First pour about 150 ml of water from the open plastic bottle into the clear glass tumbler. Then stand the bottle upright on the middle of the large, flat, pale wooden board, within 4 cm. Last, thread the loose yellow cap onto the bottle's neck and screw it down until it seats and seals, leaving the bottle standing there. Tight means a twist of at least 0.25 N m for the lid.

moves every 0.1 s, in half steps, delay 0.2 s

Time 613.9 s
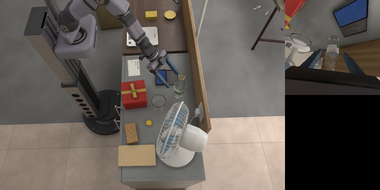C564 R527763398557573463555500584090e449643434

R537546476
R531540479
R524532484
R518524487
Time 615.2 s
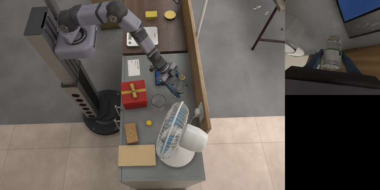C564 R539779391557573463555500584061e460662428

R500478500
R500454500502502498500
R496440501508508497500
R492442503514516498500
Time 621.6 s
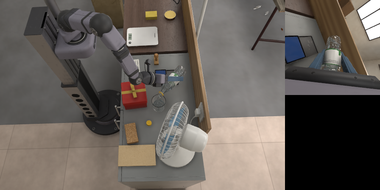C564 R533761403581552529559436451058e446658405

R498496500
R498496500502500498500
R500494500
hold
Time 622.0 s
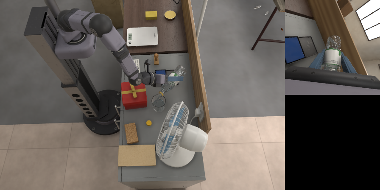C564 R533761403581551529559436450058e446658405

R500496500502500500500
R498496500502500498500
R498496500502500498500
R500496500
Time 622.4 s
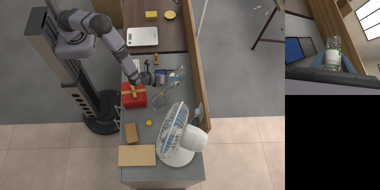C564 R533760403581550530558436450058e446658405

R500496500502500500500
R500496500
hold
R498502500498500500500
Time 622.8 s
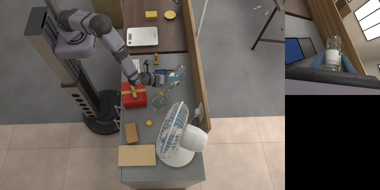C564 R533759403582549531557436449058e446658404

R498512500493500505500
R500526500486500512500
R500534498480500515500
R497532496482500515500
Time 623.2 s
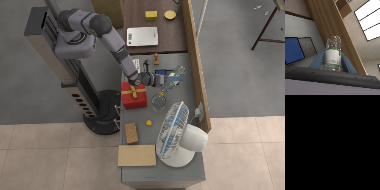C564 R533761403581550530558436450058e446658405

R496526499484500515500
R497518496486500512500
R497512496487500510500
R498506498
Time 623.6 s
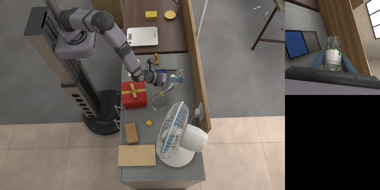C564 R533768402575563522565436459058e448657408

R498502500498500502500
hold
hold
R500498500
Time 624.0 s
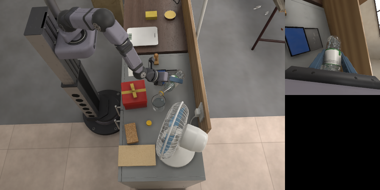C564 R532770402572567518568437463058e448656410

hold
hold
hold
hold
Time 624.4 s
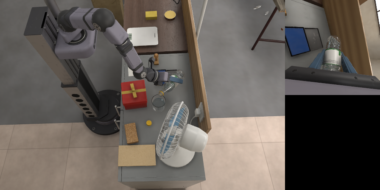C564 R532769402571567518569437463058e448656410

hold
hold
hold
hold
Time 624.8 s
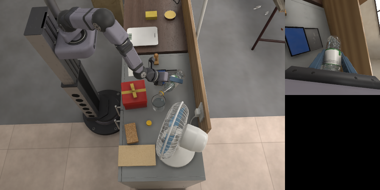C564 R532769402572567518569437463058e448656410

R498504498495500505500
R495508495487500510500
R493506491480500515500
R487502484475500520500
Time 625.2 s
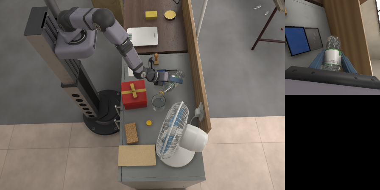C564 R532770402570569517570438464058e449656411

R479488469469500519500
R472474452466500517500
R464462441466500515500
R461454433466500513500
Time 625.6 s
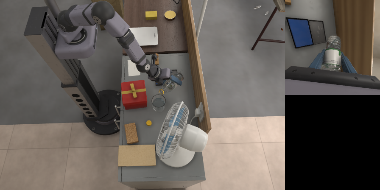C564 R529770398561579503577442476058e448651416

R458450426466500513500
R455448420466498513500
R451452417466496515500
R448458415466498517500
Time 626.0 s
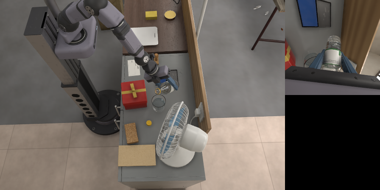C564 R521761383552583481584446491058e443642419

R446470411469498519500
R446482411471498523500
R443492408471498525500
R439500408474496526500
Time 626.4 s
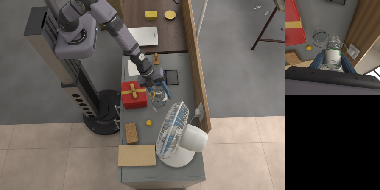C564 R510752364542582461590457506058e437637419

R440504404476496526500
R439508406477498524500
R441510406481498521500
R441514408485498519500
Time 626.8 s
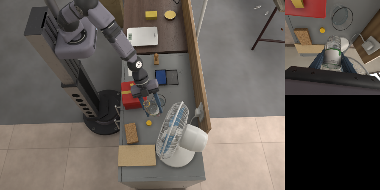C564 R497752343527580446596478516058e436639413

R441518410488500516500
R443522410490500512500
R446526413493498509500
R449532419495498505500
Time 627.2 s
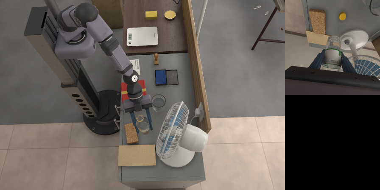C564 R484755322517576437598494519058e435646404

R455540430496500503500
R463546445
R481550469498500500500
R494550489
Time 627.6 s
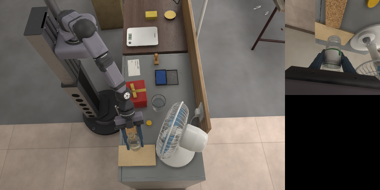C564 R473763304514574434598500520058e432655394

R500540500
R500528502
R500514502
hold
